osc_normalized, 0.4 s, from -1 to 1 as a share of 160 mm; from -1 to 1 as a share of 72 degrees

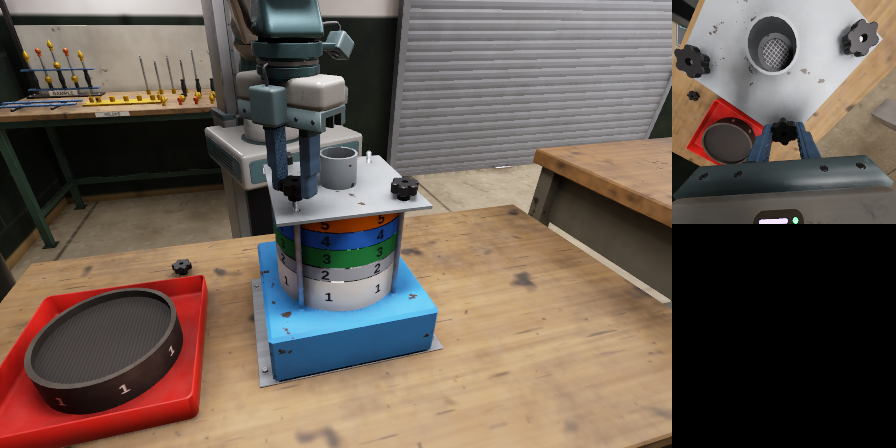R 584 -206 289, 0 0 -100, 91 41 0, 33. Base. Camera 943 -386 461, -72 48 -50, 55 83 1

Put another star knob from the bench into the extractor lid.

[-0.002, -0.001, -0.062, 0.000, 0.000, 0.000, 1.00, 0.000, 0.000, 0.000]
